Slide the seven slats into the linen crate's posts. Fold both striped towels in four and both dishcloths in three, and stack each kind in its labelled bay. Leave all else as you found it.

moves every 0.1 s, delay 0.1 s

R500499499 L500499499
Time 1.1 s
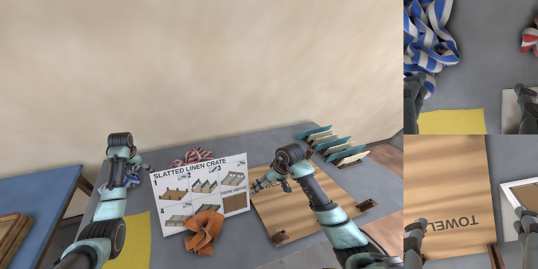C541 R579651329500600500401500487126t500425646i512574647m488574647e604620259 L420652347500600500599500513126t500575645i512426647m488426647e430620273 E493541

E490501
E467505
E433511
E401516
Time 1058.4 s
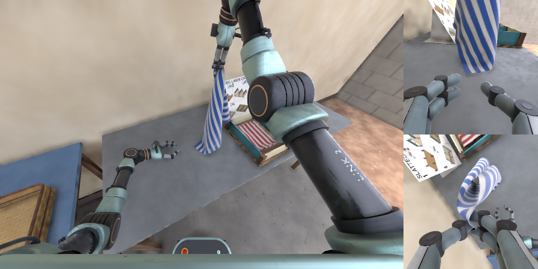C548 R515555390486596524497524403000t500499643i512500646m488502646e540541311 L462662366584531545547500412029t500524645i512477646m488477647e423626263 E500548

hold
hold
hold
hold
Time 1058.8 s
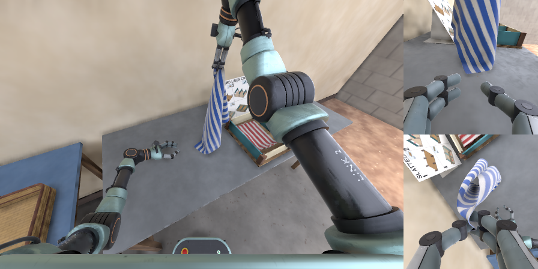C548 R515555390486596524497524403000t500499643i512500646m488502646e540541311 L462662366584531545547500412029t500524645i512477646m488477647e423626263 E500548

hold
hold
hold
hold
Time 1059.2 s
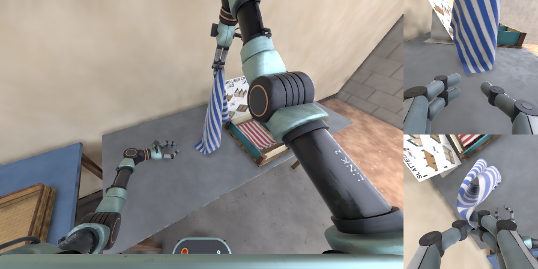C548 R515555390486596524497524403000t500499643i512500646m488502646e540541311 L462662366584531545547500412029t500524645i512477646m488477647e423626263 E500548

hold
hold
hold
hold
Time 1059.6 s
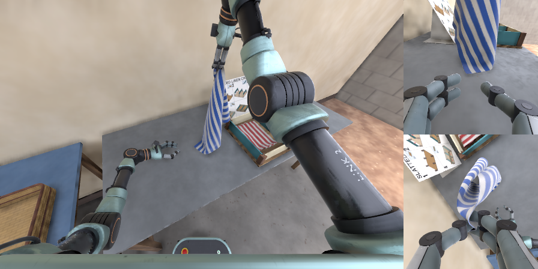C548 R515555390486596524497524403000t500499643i512500646m488502646e540541311 L462662366584531545547500412029t500524645i512477646m488477647e423626263 E500548

hold
hold
hold
hold
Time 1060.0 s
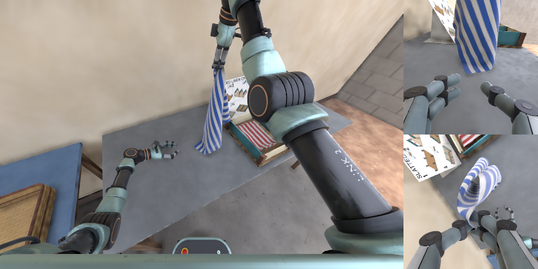C548 R515555390486596524497524403000t500499643i512500646m488502646e540541311 L462662366584531545547500412029t500524645i512477646m488477647e423626263 E500548

hold
hold
hold
hold
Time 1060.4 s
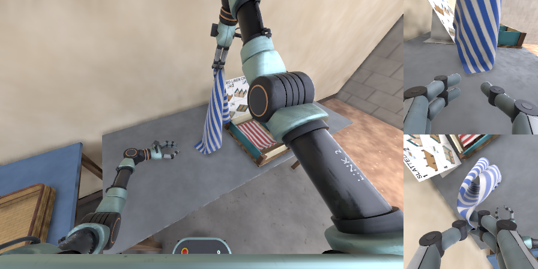C548 R515555390486596524497524403000t500499643i512500646m488502646e540541311 L462662366584531545547500412029t500524645i512477646m488477647e423626263 E500548

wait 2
R500497498 L500497499
R500492498e500490499 L500492499e500493500
R500485499e500484500 L500486499e500485501
R501478498e500477500 L500479499e500479501
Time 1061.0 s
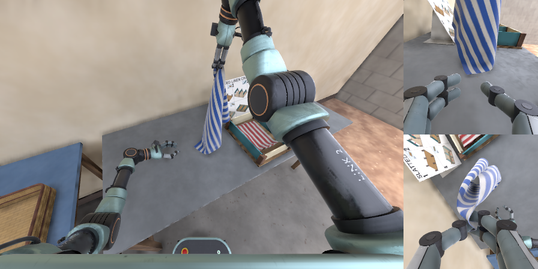C548 R515554390486596524497523403000t500499643i512500646m488502646e540540311 L462662366584531545547499412029t500524645i512477646m488477647e422626263 E500548

R501473498e501471499 L500473499e499478500
R501472498e501469498 L500472499e499478499
R500476499e500474499 L500476499e500479500
R500478499e500477500 L501478499e500479501
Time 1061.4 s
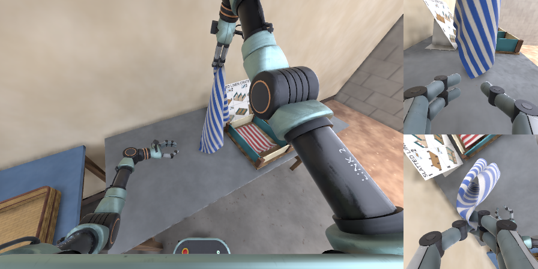C548 R515553390486596524497524403000t500499643i512500646m488502646e541538311 L462661366584531545547500412029t500524645i512477646m488477647e422626262 E500548

R501479499e500479500 L501479499e500479501
R501479498e500480500 L501479499e500479501
R501479498e500479500 L500479499e500478501
R500479498e500479500 L500479499e500479501
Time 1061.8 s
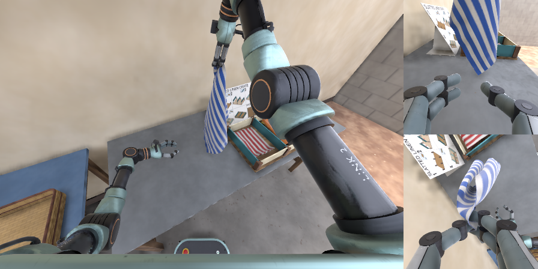C548 R515553390486596524497524403000t500499643i512500646m488502646e541538311 L462660366584531545547500412029t500524645i512477646m488477647e422626262 E500548

R500479498e500479500 L500479499e500479501
R501480498e500480500 L500479499e500479501
R501480498e500480500 L500480499e500479501
R501483499e500484501 L501482499e501479502
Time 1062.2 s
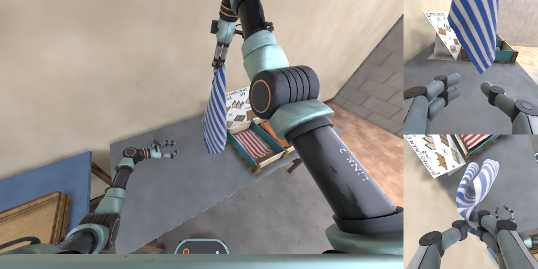C548 R515553390486596524497524403000t500499643i512500646m488502646e541538311 L462661366584531545547500412029t500524645i512477646m488477647e422626262 E500548

R500489499e499490501 L501489499e502482502
R500496498
L500499499
hold
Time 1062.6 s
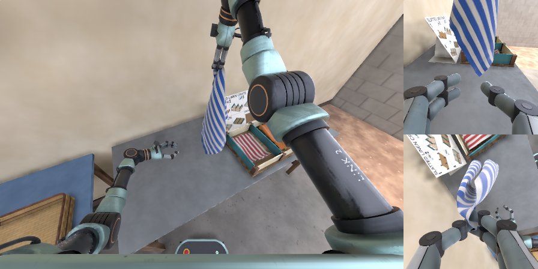C548 R515555390486596524497524403000t500499643i512500646m488502646e540541311 L462663366584531545547500412029t500524645i512477646m488477647e423626263 E500548

hold
hold
R501499498
hold
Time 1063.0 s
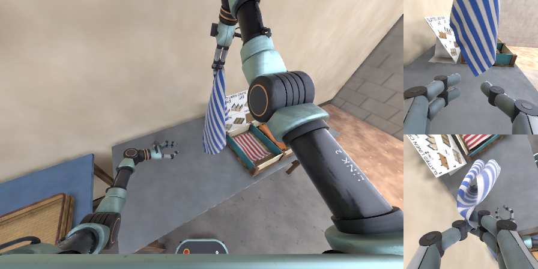C548 R515554390486596524497524403000t500499643i512500646m488502646e540541311 L462662366584531545547500412029t500524645i512477646m488477647e423626263 E500548

hold
hold
hold
hold
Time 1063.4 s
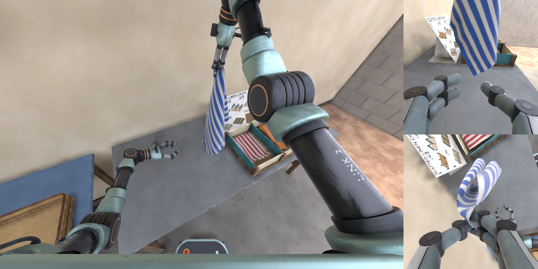C548 R515555390486596524497524403000t500499643i512500646m488502646e540541311 L462662366584531545547500412029t500524645i512477646m488477647e422626263 E500548

hold
hold
hold
hold
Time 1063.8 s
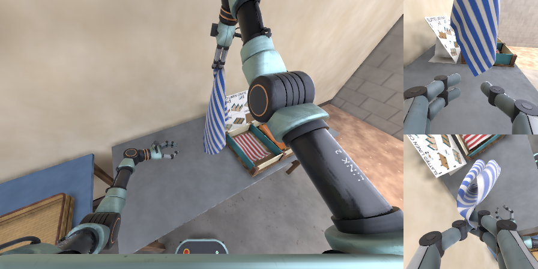C548 R515555390486596524497524403000t500499643i512500646m488502646e540541311 L462662366584531545547500412029t500524645i512477646m488477647e422626263 E500548

hold
hold
hold
hold
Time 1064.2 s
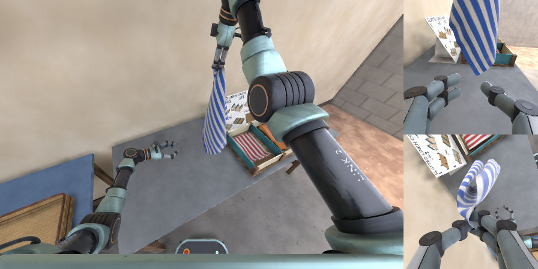C548 R515555390486596524497524403000t500499643i512500646m488502646e540541311 L462662366584531545547500412029t500524645i512477646m488477647e422626263 E500548

hold
hold
hold
hold
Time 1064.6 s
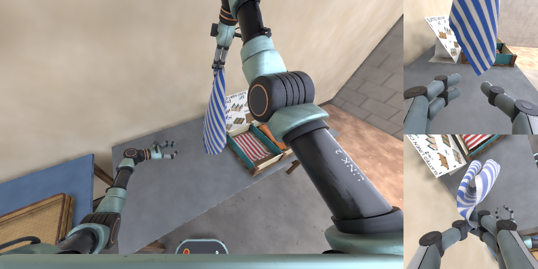C548 R515555390486596524497524403000t500499643i512500646m488502646e540541311 L462662366584531545547500412029t500524645i512477646m488477647e422626263 E500548

hold
hold
hold
hold
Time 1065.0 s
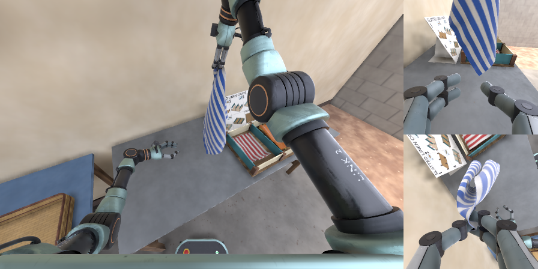C548 R515554390486596524497524403000t500499643i512500646m488502646e540541311 L462662366584531545547500412029t500524645i512477646m488477647e422626263 E500548

hold
hold
hold
hold
